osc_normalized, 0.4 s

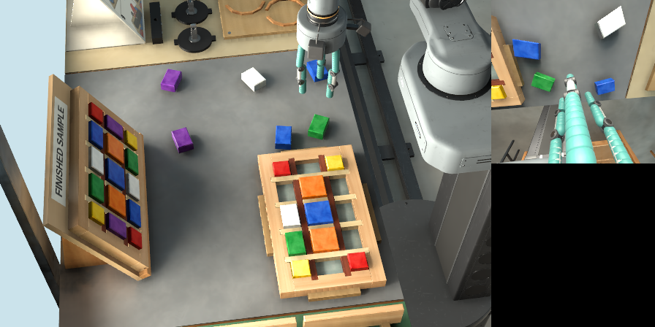R 319 -106 67, 0 1 -100, 64 -77 -1, 53. Base. Camera 590 1051 1351, -5 -60 -80, -99 12 -2

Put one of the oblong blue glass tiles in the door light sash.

[-0.152, -0.472, -0.048, 0.003, 0.001, 0.050, 0.17, 0.000, 0.000, 0.000]
